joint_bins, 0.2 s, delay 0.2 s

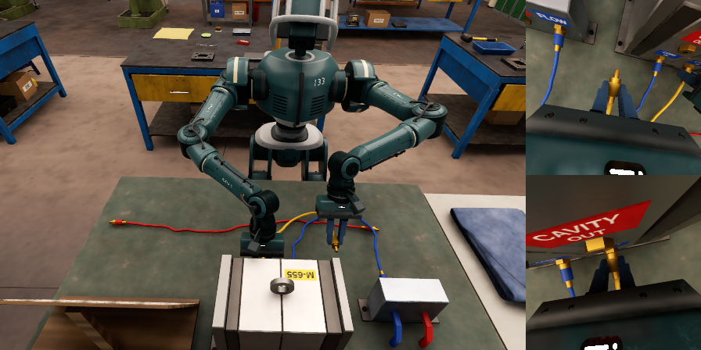R joints 81 21 -89 69 63 -69 53, 647 -118 905, 43 -1 -90, -1 -100 0, 18. L joints 99 23 -102 87 -103 72 -112, 577 78 981, 39 -1 -92, 1 -100 1, 18. Torso joints 394. Base. Camera 1055 -124 1639, -74 1 -67, -1 100 2

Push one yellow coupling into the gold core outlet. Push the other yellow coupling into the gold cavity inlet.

128 128 128 128 128 128 128 104 128 128 128 128 128 128 128 0 128 128 128 128
